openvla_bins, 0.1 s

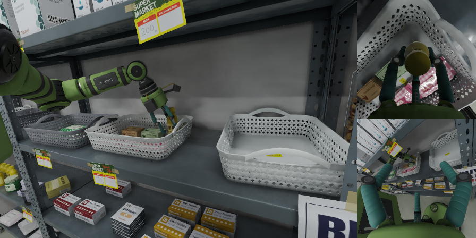R 56 -119 57, 9 -4 100, 100 3 -9, 102. L -33 28 664, 44 82 35, 71 -8 -70, 47. Camera 251, -8 -96 -25

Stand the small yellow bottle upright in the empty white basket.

128 128 128 128 128 128 255 128 128 127 128 128 128 94
